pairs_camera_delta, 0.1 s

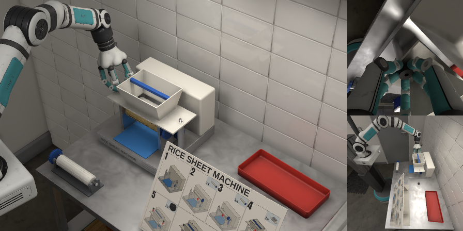R -187 -107 2071, 28 86 43, 52 24 -82, 27, tips 0 -20 147, 20 -6 147, 13 19 147, -12 17 148, -19 -6 147. Base. Camera 1438, -3 -76 -65

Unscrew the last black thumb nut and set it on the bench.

position x=+1 y=+1 z=-1 rotation rx=-4.1 ry=-13.7 rz=-6.9 grip=-15 thumb thumb_x=+0 thumb_y=+9 thumb_z=-4 index index_x=-13 index_y=+4 index_z=-7 middle middle_x=-8 middle_y=-13 middle_z=-7 ring ring_x=+7 ring_y=-11 ring_z=-6 little little_x=+11 little_y=+4 little_z=-6 | base forward=+0 left=+0 turn_left=+0.0
